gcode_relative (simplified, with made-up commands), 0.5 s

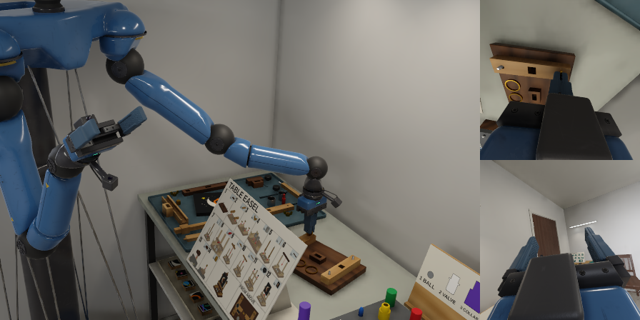R 528 -278 640, 80 -11 59, -14 -99 0, 94. L 623 475 74, -1 0 -100, 32 95 0, 3. Base. Camera 1156 -900 943, -47 79 -40, 85 52 3

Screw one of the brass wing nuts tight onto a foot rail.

T2 G91 G1 X0.6 Y-0.8 Z-0.1 A-0.1 B0.0 C-60.0 S0.0
